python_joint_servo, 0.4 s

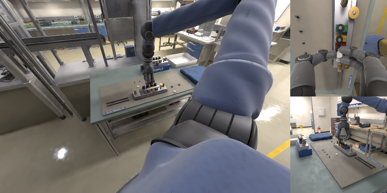R joints -11 116 4 125 -68 17 -22, 525 -561 115, 0 1 -100, -89 45 0, 6, tips 0 -16 158, 15 11 160, -15 13 160. Torso joints 597. Base. Head -48 44. Camera 107 -69 586, 48 -53 -70, -74 -67 0
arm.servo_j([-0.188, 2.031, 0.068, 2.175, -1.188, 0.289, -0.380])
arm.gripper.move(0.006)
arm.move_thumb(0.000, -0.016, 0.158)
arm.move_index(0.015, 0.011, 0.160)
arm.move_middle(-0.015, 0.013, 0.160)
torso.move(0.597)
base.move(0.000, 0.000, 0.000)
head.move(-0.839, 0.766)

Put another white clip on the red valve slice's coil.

arm.servo_j([-0.204, 2.031, 0.067, 2.177, -1.183, 0.275, -0.377])
arm.gripper.move(0.000)
arm.move_thumb(0.000, -0.014, 0.158)
arm.move_index(0.015, 0.010, 0.159)
arm.move_middle(-0.015, 0.010, 0.158)
head.move(-0.838, 0.766)
